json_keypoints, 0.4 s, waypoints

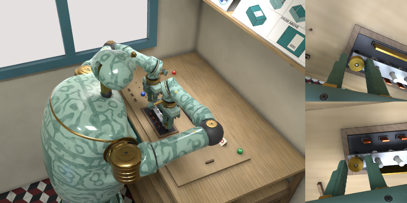R 416 50 68, -1 0 -100, -14 99 0, 31. L 417 223 67, -1 -1 -100, 16 -99 0, 31. Base. Camera -89 -834 1080, 33 68 -65, 91 -41 2
{"right": {"points": [417.2, 50.4, 187.7, 419.6, 24.6, 67.8, 412.6, 75.3, 67.7]}, "left": {"points": [418.0, 223.5, 186.6, 421.4, 197.5, 66.7, 413.1, 248.0, 66.5]}, "base": [0.0, 0.0, 0.000]}

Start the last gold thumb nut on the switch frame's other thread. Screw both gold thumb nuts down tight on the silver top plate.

{"right": {"points": [417.5, 49.3, 188.0, 438.1, 36.7, 67.7, 394.1, 63.0, 68.4]}, "left": {"points": [417.6, 222.7, 186.6, 439.4, 209.9, 66.5, 394.8, 235.0, 66.7]}}
